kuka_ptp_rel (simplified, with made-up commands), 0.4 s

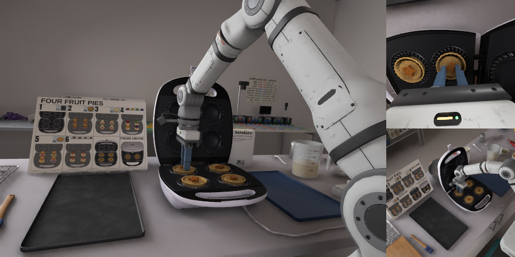R joints -7 36 91 0 53 -79, 637 73 87, 0 1 -100, 100 -7 0, 22. Torso joints 531. Base. Camera -102 352 327, 92 -37 -15, -36 -93 7

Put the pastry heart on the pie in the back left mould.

PTP_REL {A1 0.02, A2 0.15, A3 0.05, A4 -0.01, A5 -0.12, A6 0.00}
GRIP(32.4)
